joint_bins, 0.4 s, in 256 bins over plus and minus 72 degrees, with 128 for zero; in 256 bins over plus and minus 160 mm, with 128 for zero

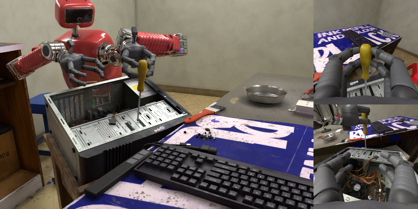R joints 108 -18 -66 67 67 -39 103, 584 411 866, 22 93 -31, 96 -27 -13, 70, tips 18 -43 146, 18 43 147, -18 43 147, -18 -43 147. L joints 11 100 26 106 -145 66 -16, 653 650 919, 73 63 -27, 66 -75 2, 20, tips 18 17 146, 18 -18 145, -18 -16 145, -18 17 146. Torso joints 99. Camera 1417 1043 1104, -86 -39 -33, -41 91 -2

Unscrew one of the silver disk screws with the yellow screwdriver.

128 128 128 128 128 128 128 143 128 128 128 128 128 128 128 128 128 128 128 128 121 134 133 126 129 134 132 9 128 128 128 128 128 128 128 128 128 128 128 128 129
